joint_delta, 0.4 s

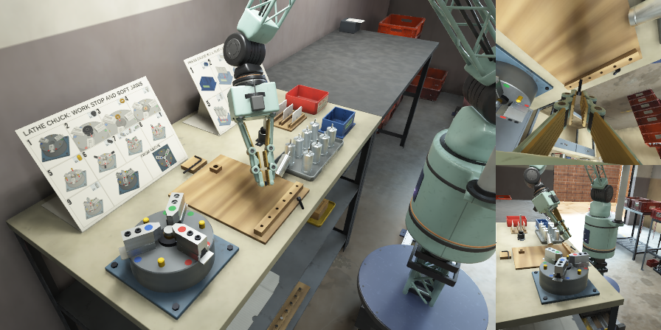R joints -31 38 114 46 53 37, 472 490 127, -46 39 -79, -67 -74 2, 11. Torso joints 92. Base. Camera 94 1133 701, 45 -67 -58, -83 -56 1

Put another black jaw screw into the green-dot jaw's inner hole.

R539589405712674439489 B500500500
